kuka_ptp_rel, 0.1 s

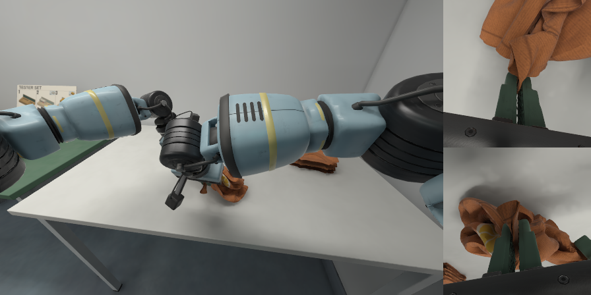R joints 146 2 -104 90 -98 81 -79, 559 44 904, 49 -10 -87, 21 98 1, 6. L joints 140 22 -106 61 -56 76 -56, 658 114 903, 1 -34 -94, -100 1 -1, 4. Torso joints 291. Base. Head 0 31. Camera 239 0 1214, 85 0 -52, 0 -100 0

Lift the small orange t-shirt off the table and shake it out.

R: PTP_REL {A1 1.09, A2 1.79, A3 1.55, A4 0.74, A5 1.01, A6 0.12, A7 -1.18}
R: GRIP(7.2)
L: PTP_REL {A1 1.01, A2 0.88, A3 1.21, A4 0.14, A5 0.55, A6 1.11, A7 -0.74}
L: GRIP(2.5)
